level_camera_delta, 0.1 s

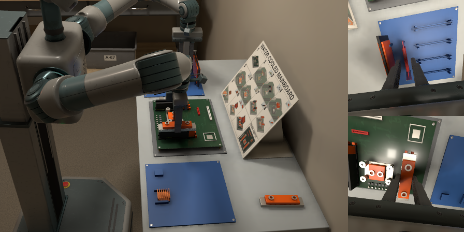R 44 935 1142, 0 100 0, 10 0 -99, 34. L 84 919 1577, 0 100 0, -100 0 -8, 30. Base. Camera 1863, 2 61 79, 100 -4 0

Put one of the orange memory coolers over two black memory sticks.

R501505500500500500490 L500500500 B500500500
